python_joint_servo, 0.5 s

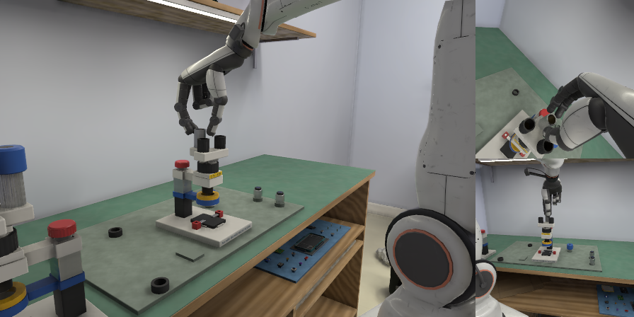R joints 3 -5 100 10 64 -64, 592 74 265, 5 1 -100, 83 55 5, 30, tips 21 41 177, 34 92 178, 9 92 178, -14 57 88, -31 56 79. Torso joints 328. Base. Camera -117 462 359, 80 -56 -21, -57 -82 1
arm.servo_j([0.051, -0.087, 1.739, 0.169, 1.112, -1.116])
arm.gripper.move(0.030)
arm.move_thumb(0.021, 0.041, 0.177)
arm.move_index(0.034, 0.092, 0.178)
arm.move_middle(0.009, 0.092, 0.178)
arm.move_ring(-0.014, 0.057, 0.088)
arm.move_little(-0.031, 0.056, 0.079)
torso.move(0.328)
base.move(0.000, 0.000, 0.000)

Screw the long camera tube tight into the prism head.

arm.servo_j([0.126, 0.176, 1.432, 0.147, 1.716, -2.035])
arm.move_index(0.033, 0.092, 0.178)
arm.move_middle(0.009, 0.091, 0.178)
arm.move_ring(-0.014, 0.057, 0.093)
arm.move_little(-0.030, 0.057, 0.084)
